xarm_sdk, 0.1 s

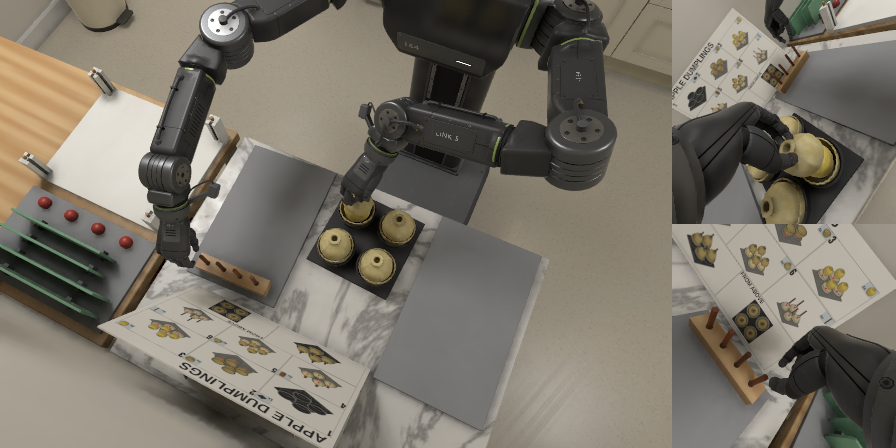R 716 -289 110, 0 0 -100, 94 35 0, 9, tips 13 24 104, 13 55 106, 6 36 62, -9 34 55, -18 33 50. L 453 -43 124, 0 1 -100, -94 33 1, 16, tips 12 -25 104, 20 -53 105, 5 -55 105, -8 -35 49, -18 -34 44. Base. Camera 839 145 1017, -31 -20 -93, -44 90 -5
right.set_servo_cartesian([715.8, -289.4, 110.1, -180.0, 0.1, 110.2])
right.set_gripper_position(91)
right.move_thumb(13.3, 24.2, 104.1)
right.move_index(12.5, 54.8, 105.5)
right.move_middle(5.7, 36.1, 61.8)
right.move_ring(-8.6, 34.1, 55.3)
right.move_little(-17.7, 33.2, 50.0)
left.set_servo_cartesian([453.0, -42.9, 123.7, 179.6, 0.4, -109.6])
left.set_gripper_position(164)
left.move_thumb(12.1, -25.4, 104.3)
left.move_index(19.7, -52.6, 104.8)
left.move_middle(5.0, -54.7, 105.0)
left.move_ring(-8.2, -35.2, 48.7)
left.move_little(-17.9, -34.3, 44.3)
base.move(0.0, 0.0, 0.0)

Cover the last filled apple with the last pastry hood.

right.set_servo_cartesian([715.8, -288.8, 110.5, -179.9, 0.1, 110.2])
right.set_gripper_position(93)
right.move_thumb(13.6, 24.6, 104.2)
right.move_index(12.8, 54.6, 105.3)
right.move_middle(5.7, 36.1, 61.9)
right.move_ring(-8.6, 33.8, 54.5)
right.move_little(-17.4, 33.2, 50.2)
left.set_servo_cartesian([454.0, -46.8, 116.1, 180.0, 0.0, -109.6])
left.set_gripper_position(10)
left.move_thumb(12.1, -32.0, 102.6)
left.move_index(19.2, -50.2, 104.1)
left.move_middle(4.6, -50.3, 103.2)
left.move_ring(-8.2, -35.4, 48.7)
left.move_little(-17.7, -34.3, 44.2)
base.move(0.0, -0.1, 0.0)
